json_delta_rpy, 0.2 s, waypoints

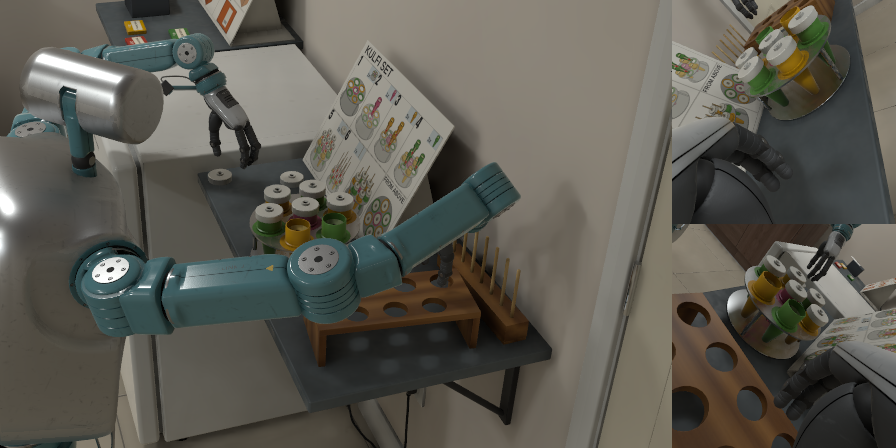R 629 -314 133, 0 0 -100, -3 100 0, 48, tips 15 15 124, 21 78 125, 4 78 125. L 523 259 86, 0 -1 -100, -44 90 0, 59, tips 15 -10 125, 22 -84 126, 4 -84 126. Base. Camera -169 -1404 1055, 42 74 -53, 88 -48 3

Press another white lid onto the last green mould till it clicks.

{"right": {"position": {"x": 0.6, "y": 0.3, "z": -0.6}, "rotation": {"roll": 0.0, "pitch": 0.1, "yaw": 0.0}, "thumb": {"thumb_x": 0.1, "thumb_y": -0.6, "thumb_z": 0.0}, "index": {"index_x": -0.1, "index_y": -0.6, "index_z": 0.0}}, "left": {"position": {"x": -2.8, "y": 43.2, "z": -26.5}, "rotation": {"roll": 0.3, "pitch": 0.0, "yaw": -3.2}, "grip": 0.61, "thumb": {"thumb_x": 0.1, "thumb_y": 0.0, "thumb_z": 0.0}, "middle": {"middle_x": 0.0, "middle_y": -0.2, "middle_z": 0.0}}, "base": {"forward": 0.1, "left": 0.0, "turn_left": 0.0}}
